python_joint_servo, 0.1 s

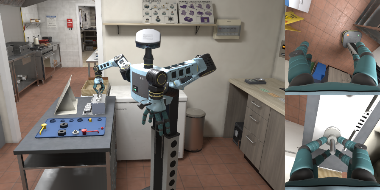R joints 65 116 -103 57 121 -67 -60, 77 -770 155, 2 -1 -100, 99 -12 2, 23, tips 19 -20 130, 19 19 131, -19 10 127, -19 -10 127. L joints 20 129 -21 106 -54 84 -90, 345 478 368, 0 0 -100, 0 -100 0, 112, tips 19 66 131, 19 -66 131, -19 -66 131, -19 66 131. Torso joints 833. Base. Camera 916 1228 820, -53 -79 -31, -83 55 1
right.servo_j([1.141, 2.029, -1.791, 0.995, 2.104, -1.172, -1.041])
right.gripper.move(0.023)
right.move_thumb(0.019, -0.020, 0.130)
right.move_index(0.019, 0.019, 0.131)
right.move_middle(-0.019, 0.010, 0.127)
right.move_ring(-0.019, -0.010, 0.127)
left.servo_j([0.343, 2.244, -0.359, 1.846, -0.947, 1.467, -1.569])
left.gripper.move(0.112)
left.move_thumb(0.019, 0.066, 0.131)
left.move_index(0.019, -0.066, 0.131)
left.move_middle(-0.019, -0.066, 0.131)
left.move_ring(-0.019, 0.066, 0.131)
torso.move(0.833)
base.move(0.000, 0.000, 0.000)

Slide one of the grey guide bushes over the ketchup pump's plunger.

right.servo_j([1.141, 2.030, -1.791, 0.996, 2.103, -1.171, -1.041])
right.gripper.move(0.035)
right.move_thumb(0.019, -0.027, 0.131)
right.move_index(0.019, 0.025, 0.131)
right.move_middle(-0.019, 0.022, 0.130)
right.move_ring(-0.019, -0.021, 0.130)
